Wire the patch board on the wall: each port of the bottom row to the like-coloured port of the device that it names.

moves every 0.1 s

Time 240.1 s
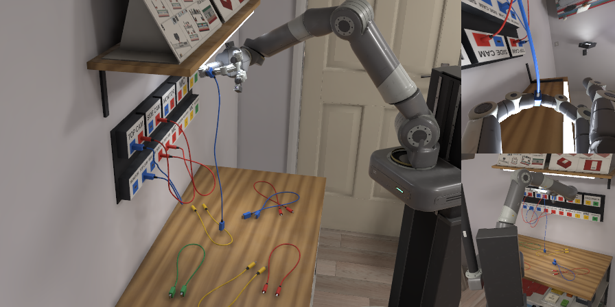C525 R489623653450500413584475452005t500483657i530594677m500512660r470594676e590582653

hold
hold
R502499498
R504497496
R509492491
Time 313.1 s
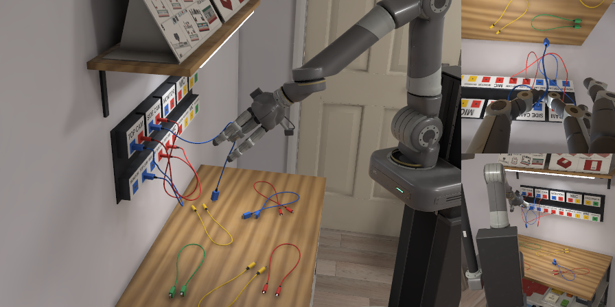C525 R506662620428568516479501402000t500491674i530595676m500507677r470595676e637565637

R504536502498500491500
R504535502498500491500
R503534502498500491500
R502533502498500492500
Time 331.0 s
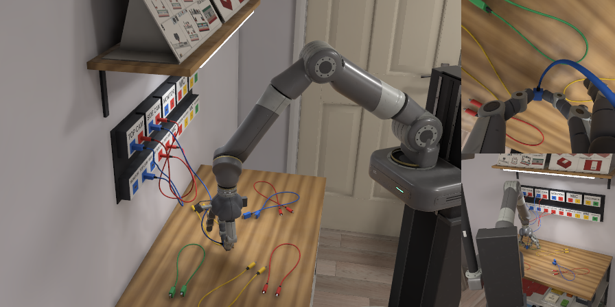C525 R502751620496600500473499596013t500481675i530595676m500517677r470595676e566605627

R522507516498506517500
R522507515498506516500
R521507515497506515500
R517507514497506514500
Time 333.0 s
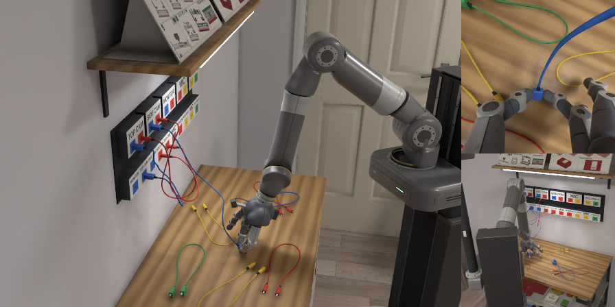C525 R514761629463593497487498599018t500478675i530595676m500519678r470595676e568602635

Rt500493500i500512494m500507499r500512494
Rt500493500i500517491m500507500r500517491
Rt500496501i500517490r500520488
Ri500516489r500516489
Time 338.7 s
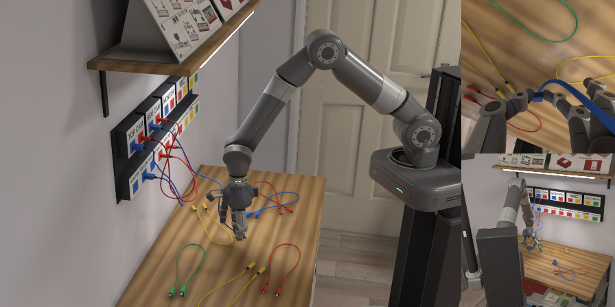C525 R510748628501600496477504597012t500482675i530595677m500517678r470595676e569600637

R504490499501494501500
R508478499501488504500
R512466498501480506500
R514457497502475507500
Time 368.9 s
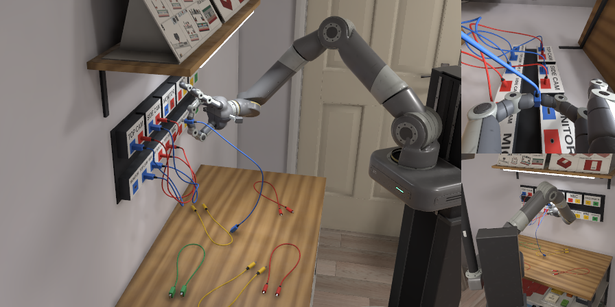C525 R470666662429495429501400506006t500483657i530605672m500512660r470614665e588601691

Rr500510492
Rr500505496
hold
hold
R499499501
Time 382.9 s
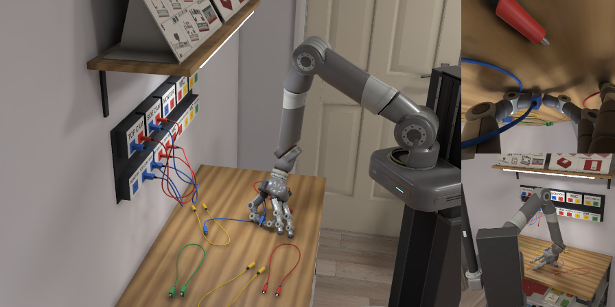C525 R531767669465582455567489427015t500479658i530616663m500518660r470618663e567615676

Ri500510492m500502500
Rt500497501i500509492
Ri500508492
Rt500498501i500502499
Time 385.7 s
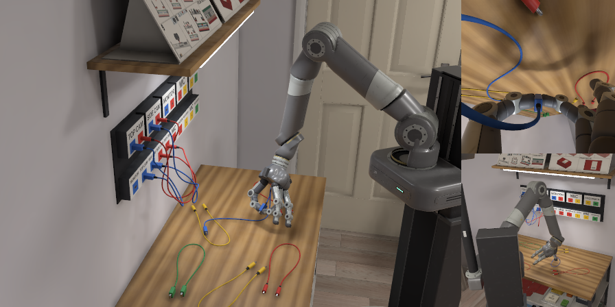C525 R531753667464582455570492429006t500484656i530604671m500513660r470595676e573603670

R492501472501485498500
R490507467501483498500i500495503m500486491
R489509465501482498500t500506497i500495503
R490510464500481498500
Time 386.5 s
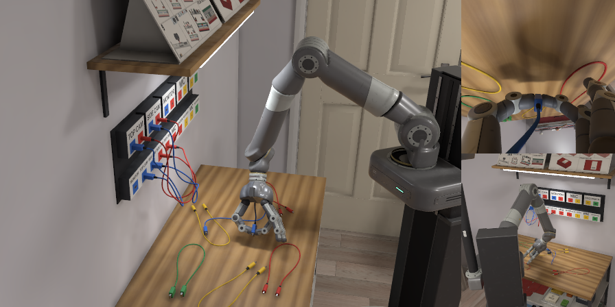C525 R523758638494583445595488472006t500484656i530595677m500513660r470594676e562611653

R498502492
R499500497500499500500
hold
hold
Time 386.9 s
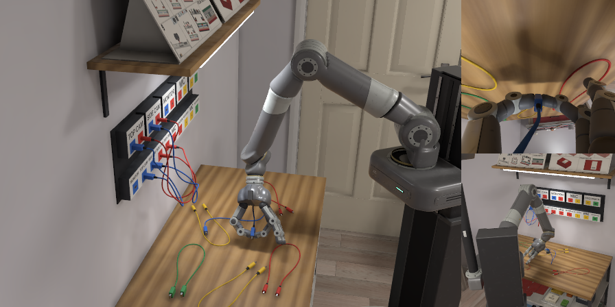C525 R523759636497583445596488476006t500484656i530595677m500513660r470594676e562612652

hold
R499501499m500486491
R498501496t500505498m500488492
R496503491t500504499m500489494
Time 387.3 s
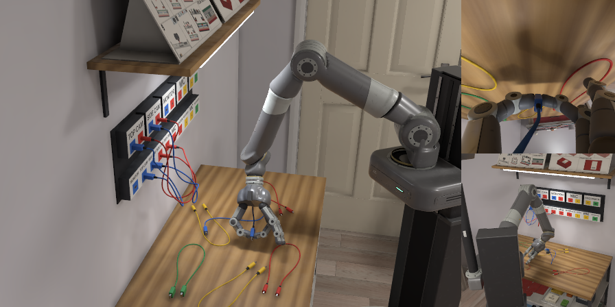C525 R522759635496583445596488475006t500484656i530595677m500513660r470594676e561613651

R494504486500500501500m500490494
R493505483t500503499
R493506482500499501500m500491495
R495507487t500503499
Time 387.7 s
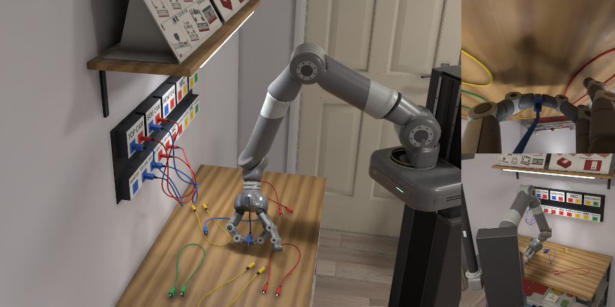C525 R519761628496583445596489476007t500483656i530595677m500513660r470594676e560615648

R497506493500500501500m500492495
R499506499
R500506502
R501507504
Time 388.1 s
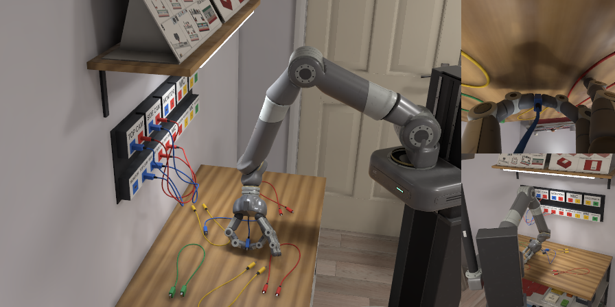C525 R518764627495583444596489476007t500483656i530595676m500514660r470594676e559617648

R502508505t500503499
R502510505
R502510505
R503510505m500493496
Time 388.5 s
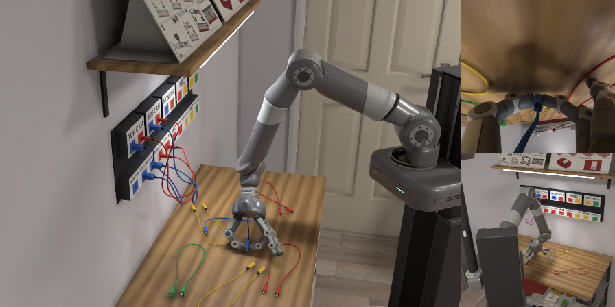C525 R518765628497583444596486475007t500483656i530599674m500514660r470594676e558619648

R503509504
hold
R503507502501498506500
hold
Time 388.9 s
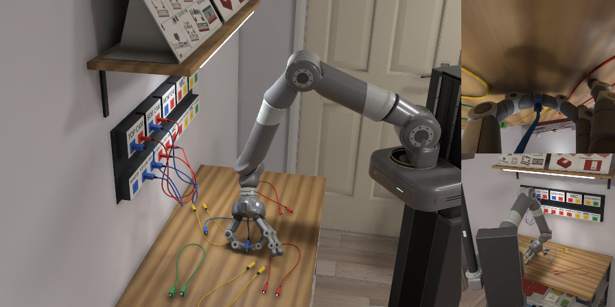C525 R519766629499583444595484474007t500483656i530601673m500514660r470594676e557620648

hold
R502505501t500501499i500497502m500496498
R501503501t500499500i500500501m500499500
R500502500t500498500i500499500m500501500
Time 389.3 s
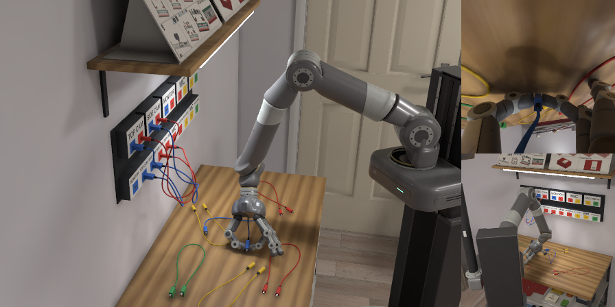C525 R519766629498583445596485474009t500482657i530603673m500514661r470594676e558619648

R500501500t500498500i500499500m500503500
hold
Rt500499500i500499500r500502499
Ri500499501
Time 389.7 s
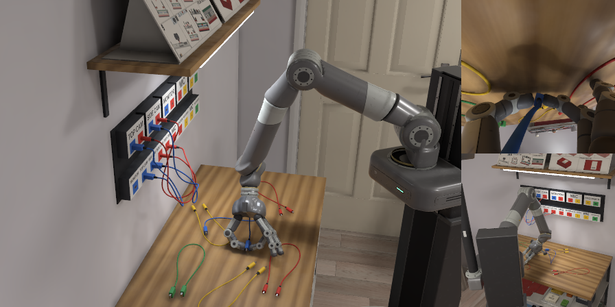C525 R518766628497583445596487475013t500481657i530604671m500517660r470595676e558619648

Ri500498501
Ri500497502
hold
R501502501500500502500
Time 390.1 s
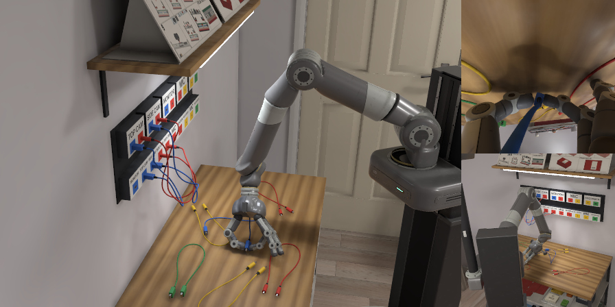C525 R518766628497583445596487475013t500480657i530604671m500517660r470596675e558619648

R501502501500505502500i500496503
R501501500500510503500i500496503
R501501499500512503500i500495503
R500501498500513502500
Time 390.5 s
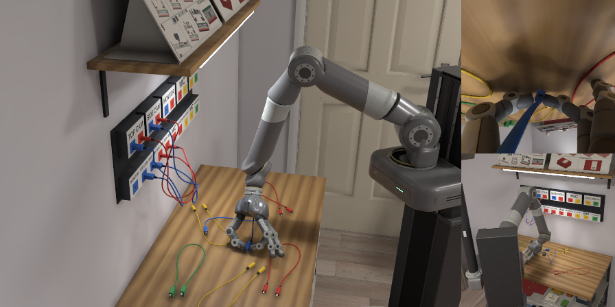C525 R518766629489583446592488462013t500480657i530606671m500517660r470596675e559617650

R500501499500513502500
R500501500501513502500t500501500i500494503
Ri500493504
R499501498500503502500i500492504
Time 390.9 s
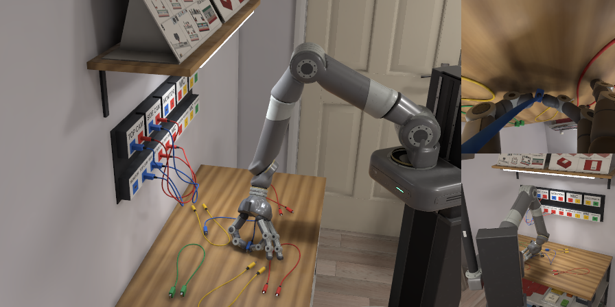C525 R518766629481584448586488450013t500481656i530605671m500517660r470596675e560614651

Ri500492504
hold
Ri500491504
Ri500491505
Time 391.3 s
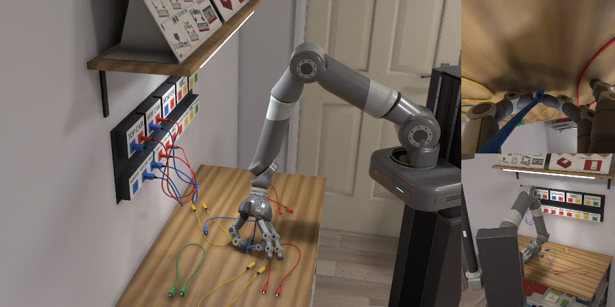C525 R519766629481583448586488450012t500481656i530604672m500517660r470596675e560614652

hold
hold
R499502500500502501500i500491505
R500503501499503499500
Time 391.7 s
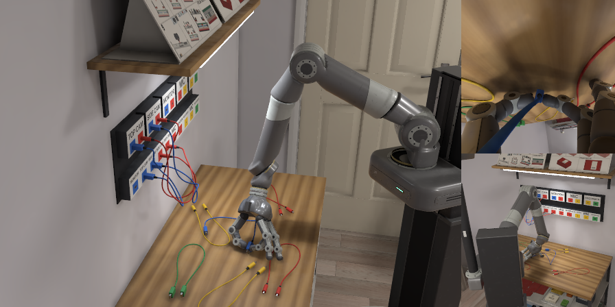C525 R519766629482583448585486449012t500481657i530603672m500517660r470596675e560615652

R500504502498503498500i500491505
R500505502498503498500
R499504502499505499500
R499502501500508501500i500493503
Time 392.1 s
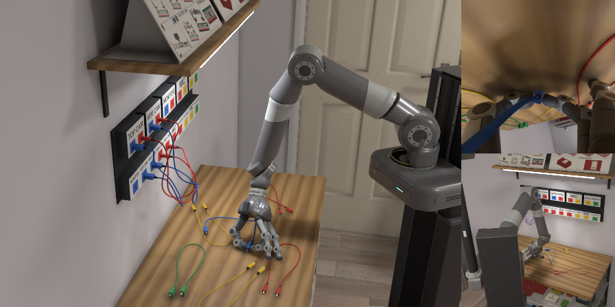C525 R519767630483582446581481445013t500481657i530601674m500517660r470596675e560616653

R500501500501510502500i500494502e504496509
R500501500501510502500
R499501500500510502500
R499501500500510501500
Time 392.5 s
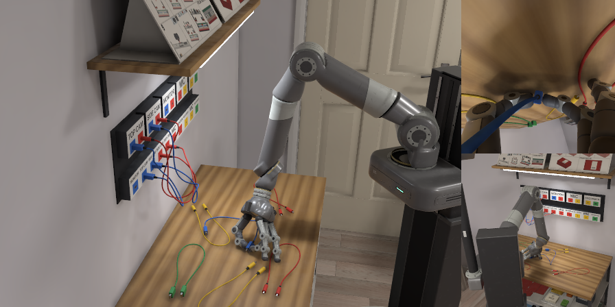C525 R519767630475582449572481434013t500481657i530601673m500517660r470596675e561615656

R500501500501507501500i500494503
hold
hold
hold
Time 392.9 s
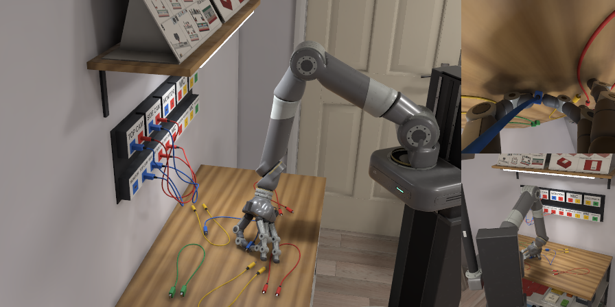C525 R519767630473583450570481431013t500481657i530600673m500517660r470596675e562614656

Ri500495502
Rt500498500i500496502m500502500
R500501500503499499500
R500500501506496495500i500498502
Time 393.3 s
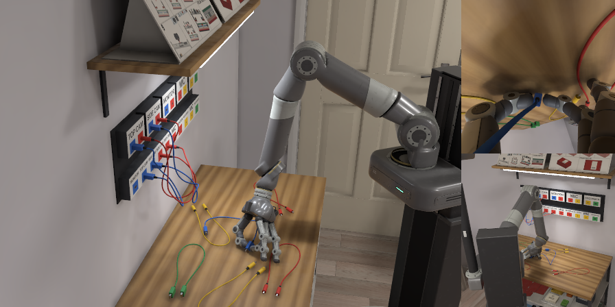C525 R519767630476584452570481432015t500480657i530599674m500519660r470596675e562614655

R501500502508494494500i500496502
R501499502508494494500i500498502
R501499503507494493500i500500501
R501499503507494493500i500501500
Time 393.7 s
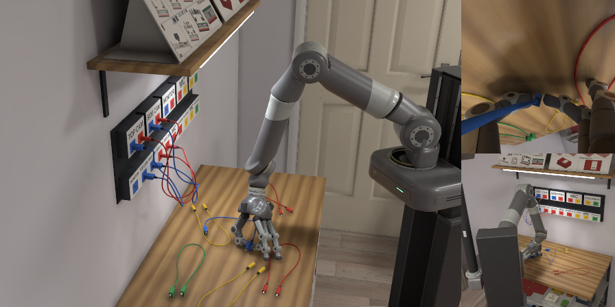C525 R520767631488590458574480436016t500479656i530598675m500519661r470596675e561612645

R502499502508494492500i500512493r500511495
R502499502508494492500t500499501i500514492r500519490
R502499502507494492500i500516490r500517490
R501499502507495493500i500513490r500516489
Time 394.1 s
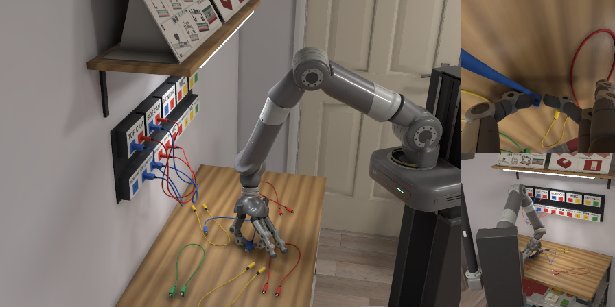C525 R521766633503595469578478441017t500479657i530614666m500519661r470613666e561613633

R501500502505497496500i500511491r500512491
R501500500i500510491r500510492
hold
Ri500505496
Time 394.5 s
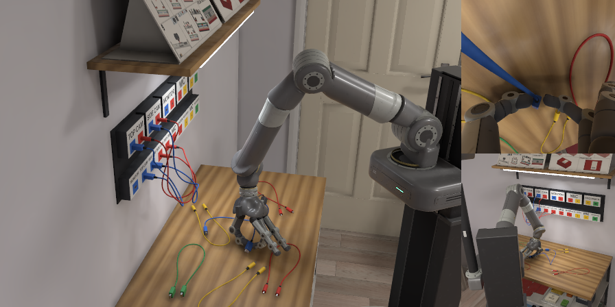C525 R522766633506596472578478442017t500479657i530620661m500519661r470624658e561614629

Ri500505496
hold
Ri500502498
R499500500501499496500
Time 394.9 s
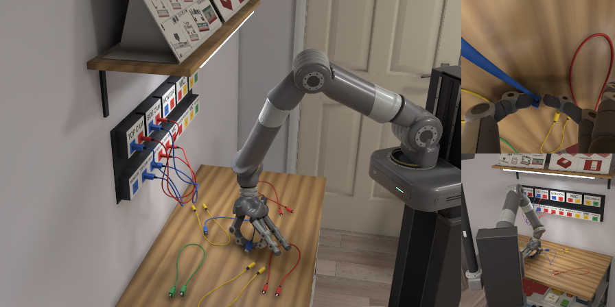C525 R522766633507596472578477442017t500479657i530623659m500519661r470624657e561614629

R499499500504498492500i500502498
R499498500506498489500
R500498500506499488500
R499498501506499488500
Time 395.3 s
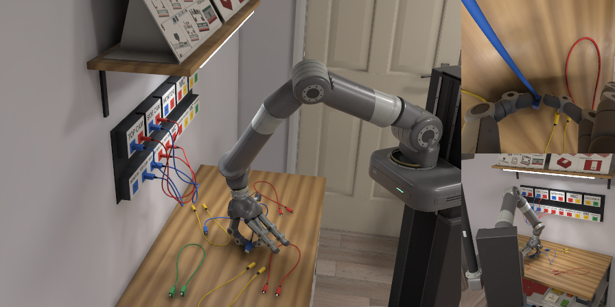C525 R522765634523595480575469441017t500479657i530623659m500519661r470624657e559619621

R499498501507498489500
R499498501505498492500
R500499499502499496500
hold
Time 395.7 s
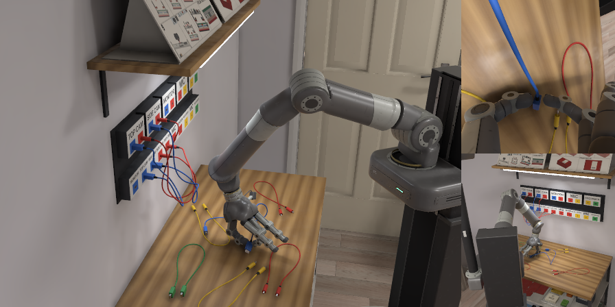C525 R522764634533593486573465441017t500479657i530623659m500519661r470624657e558625617

hold
hold
hold
R499500500
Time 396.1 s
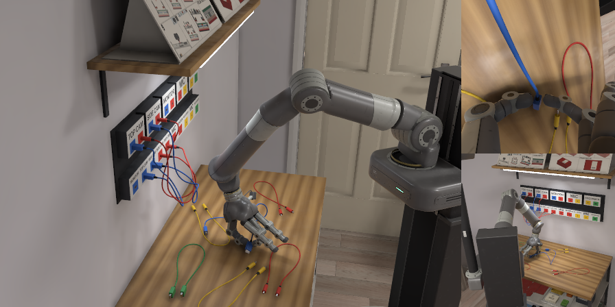C525 R521765634533593486573465441017t500479657i530623659m500519661r470624657e558625617

R499500499
R499500499
hold
hold
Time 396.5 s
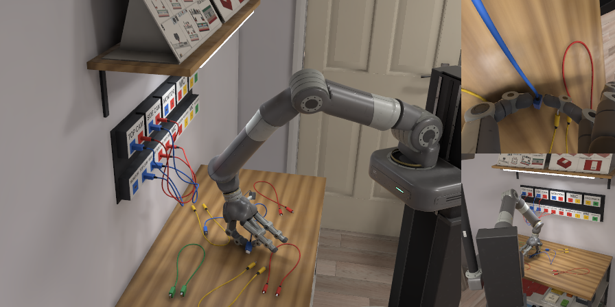C525 R521765633533593486573465441017t500479657i530623659m500519661r470624657e557625617

hold
Rt500505501i500502498m500494500
hold
hold
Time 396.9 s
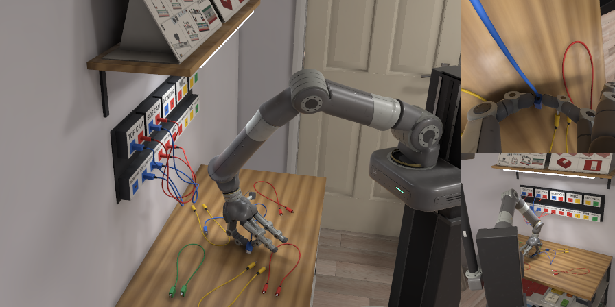C525 R521765633533593486573465441011t500482658i530622660m500516661r470624657e557625617

Rt500501499m500497498
Rt500507495i500500499m500484490r500496504
Rt500514490i500497503m500474481r500493506
Rt500518488i500493505m500470478r500493506
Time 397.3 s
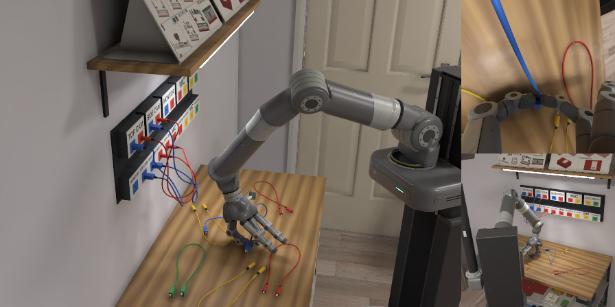C525 R521765633533593486573465441006t500484655i530618663m500513659r470620661e557625617

Rt500516491i500493505m500472480r500492506
Rt500517491i500493505m500471479r500492506
Ri500492505r500492506
Ri500492505r500492505
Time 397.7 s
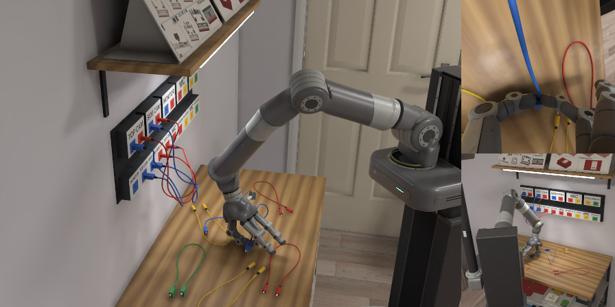C525 R521765634533593486573465441005t500485656i530609669m500513660r470611668e557625617

Ri500492505r500492505
Rt500516491i500492505m500470478r500492505
Ri500493504r500492505
R500498500
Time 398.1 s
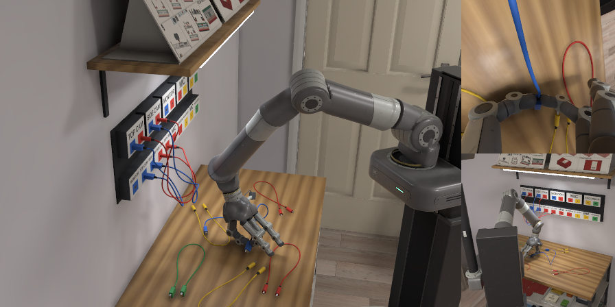C525 R521764633533593486573465441005t500485656i530600674m500513660r470602673e557625617

R500494500
R500489500
R501482500i500498501
R500478500
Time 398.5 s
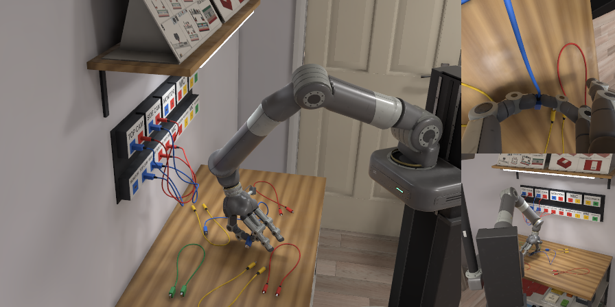C525 R521758634533594486573466441005t500485656i530599675m500513660r470600675e559622617

R500476500
R501480500
R500487500
R499494500
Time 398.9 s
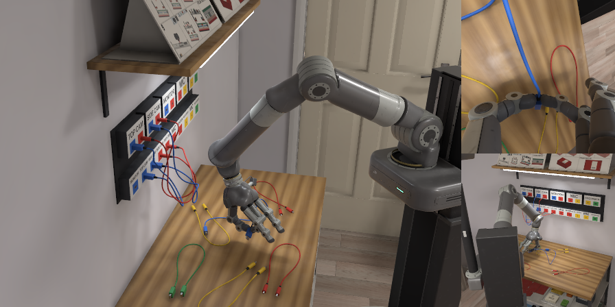C525 R521751634532594486573466441005t500485656i530598675m500513660r470600675e562616617

hold
hold
hold
R500496501499502501500
R499490503498505502500
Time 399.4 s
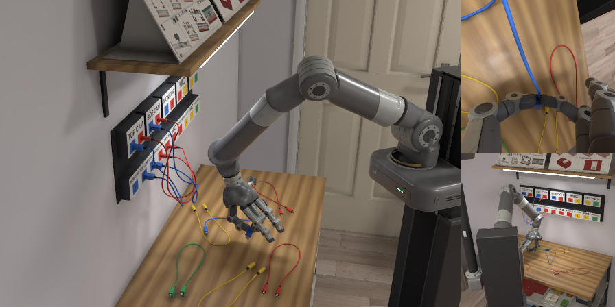C525 R521750634532594485573466440005t500485656i530598675m500513660r470600675e562615617

R497478507496511505500
R496467510493516508500e516466526
R495458514489520509500
R495453516487523509500
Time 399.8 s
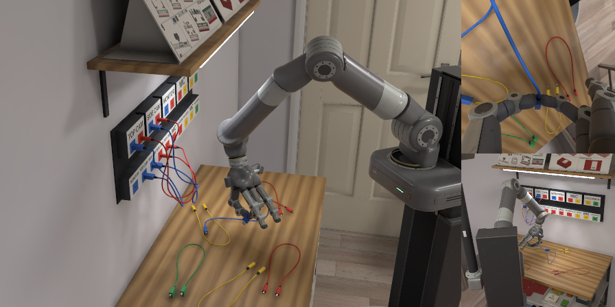C525 R519737637517594470561466429005t500485656i530598675m500513660r470600675e569602627

R494451515485524508500
R494451514484523508500
R494452515483523507500
R494453515482522505500
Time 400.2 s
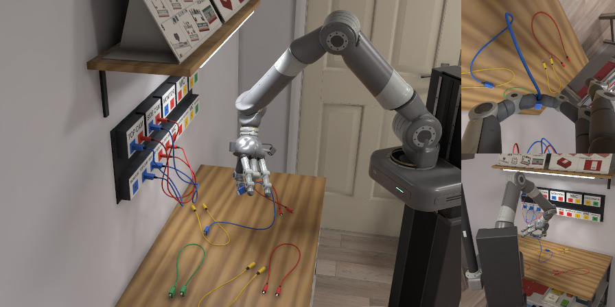C525 R516715643491585448538454419005t500485656i530598675m500513660r470600675e581588641

R494453514481521504500
R495453512481520504500t500515492i500499500m500470477
R498452511480518504500
R500452509480516504500
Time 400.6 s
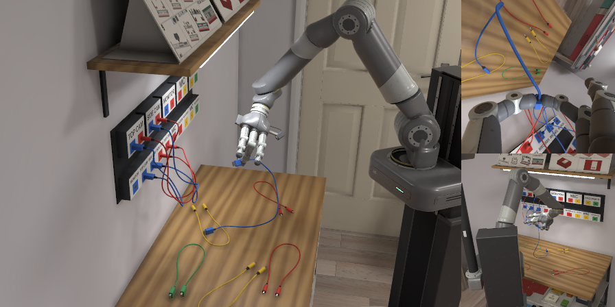C525 R513694649467566433517434427005t500485656i530597676m500513660r470600675e593580651

R501452508480515503500i500498501
R503452506480514502500
R505451504480512502500
R506451503480511502500
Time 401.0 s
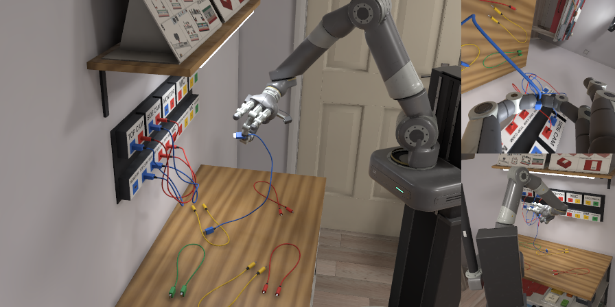C525 R514675651451547427507418443005t500485656i530595676m500513660r470600675e604574655

R506451502480510502500
R506451502479509502500
R506451502479509502500
R506452502479508502500
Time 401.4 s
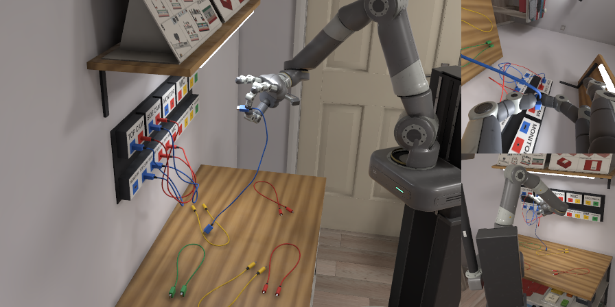C525 R516650653436520426501404473005t500485656i530595677m500513660r470600675e616570655

R507454501480506502500
R509458500481505502500
R514466499484504502500
R519474497489502502500m500469476
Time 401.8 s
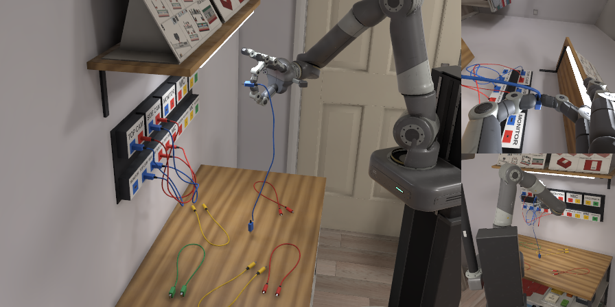C525 R521631653429499429503400499005t500485656i530595677m500513660r470600675e625567653

R523483495493501501500
R525490494
R524494495
R519496496
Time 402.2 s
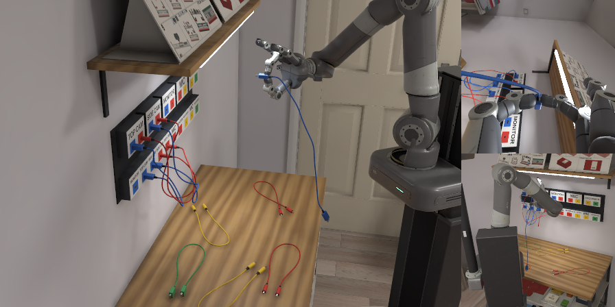C525 R531625651428494431503400505005t500485656i530595677m500513660r470600675e635565648

R512498497
R506500498
hold
hold
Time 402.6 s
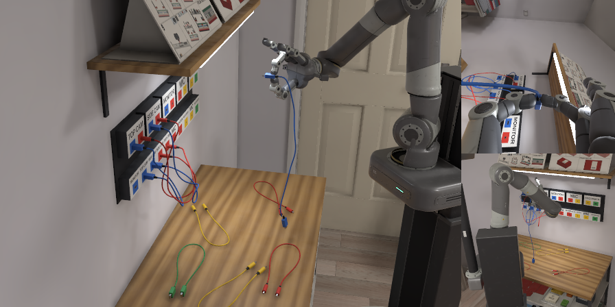C525 R535625650428494430503400505005t500485656i530595677m500513660r470600675e638565646

hold
hold
hold
hold
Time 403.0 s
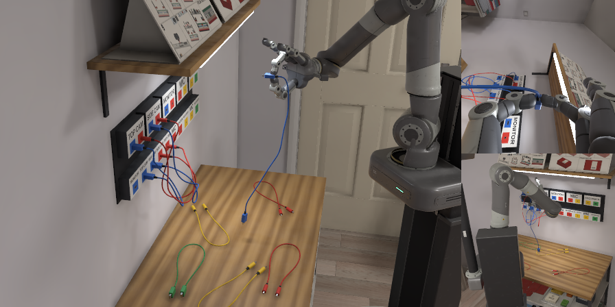C525 R535625650429494430503400505005t500485656i530595677m500513660r470600675e638565647

hold
hold
hold
hold
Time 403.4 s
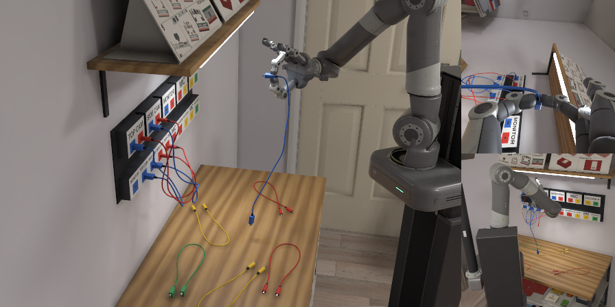C525 R535625650429494430503400505005t500485656i530595677m500513660r470600675e638565647

Rt500515493m500469475
hold
hold
hold
